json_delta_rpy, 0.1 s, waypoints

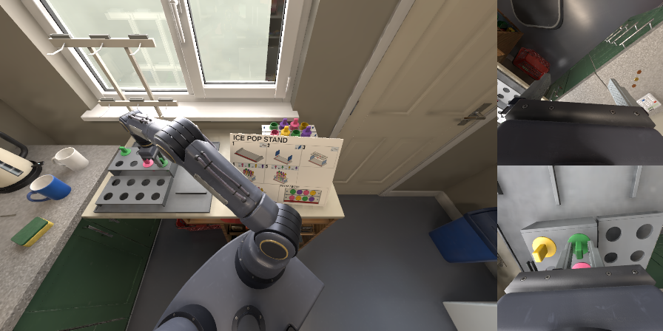R 646 -101 95, 0 0 -100, -71 70 0, 28. L 343 465 321, 0 0 -100, 0 100 0, 110. Base. Head -45 53. Camera 26 -51 689, 43 -43 -79, -70 -71 0

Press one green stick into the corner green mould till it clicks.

{"right": {"position": {"x": 0.6, "y": -0.7, "z": 0.5}, "rotation": {"roll": -0.2, "pitch": 0.3, "yaw": -0.5}, "grip": 0.00}, "left": {"position": {"x": 0.2, "y": -0.2, "z": 0.0}, "rotation": {"roll": 0.0, "pitch": -0.1, "yaw": 0.0}}, "base": {"forward": -0.2, "left": 0.1, "turn_left": 0.0}, "head": {"pan": 1.0, "tilt": -0.3}}
